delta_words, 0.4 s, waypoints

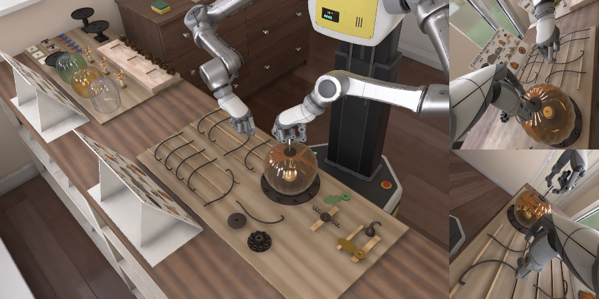R -38 1018 1153, 2 100 -1, 62 -2 -78, 28, tips 15 20 122, 17 81 123, 7 47 80, -11 44 71. L 104 924 986, -1 100 -4, 100 1 -5, 8, tips 17 -33 122, 18 -68 124, 7 -47 71, -11 -46 63. Base. Camera 1903, -7 69 72, 99 10 0

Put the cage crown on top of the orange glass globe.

R right 0 tipaway 0 open 1t500500500i500499500m500500500r500500499 L left 14 up 27 near 27 ccw 2 open 10t499508500i499493500m500500509r500503508 B500500500
